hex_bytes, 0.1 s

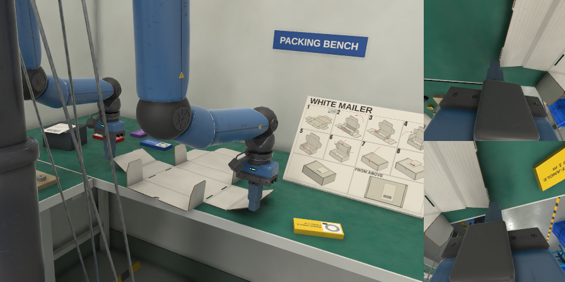R 138 457 895, 1 100 0, 83 -1 -56, 0. L -312 458 1198, -1 100 1, 83 1 -56, 0. Base. Camera 502, 2 31 95, 100 -6 0

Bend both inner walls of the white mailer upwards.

802824820800800800FFF7FE7D4822800800800FD7800800800
